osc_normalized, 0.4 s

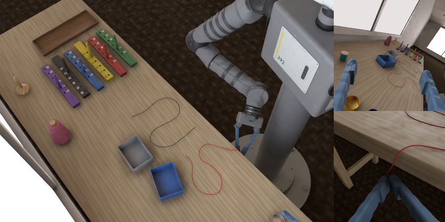R 279 45 735, 63 57 -53, 75 -62 22, 1. L 420 404 985, 56 -83 -7, -78 -55 29, 124. Camera 767 508 2149, -19 -48 -86, -89 46 -6

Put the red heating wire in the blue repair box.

[-0.046, -0.061, 0.190, 0.042, 0.047, -0.116, 0.99, 0.000, 0.000, 0.000, 0.000, 0.000, 0.000, -1.00]
